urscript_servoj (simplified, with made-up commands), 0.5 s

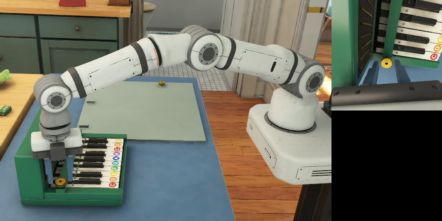R joints -19 66 40 0 74 101, 765 248 965, 0 1 -100, -99 -14 0, 35. Torso joints 551. Camera 647 1046 1571, -15 -87 -47, -99 14 5
servoj([-0.3359, 1.1454, 0.6965, 0.0085, 1.2985, 1.7606])
rq_move(174)
set_torso([0.551])

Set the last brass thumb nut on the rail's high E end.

servoj([-0.2398, 0.9832, 0.9272, 0.0086, 1.2289, 1.6861])
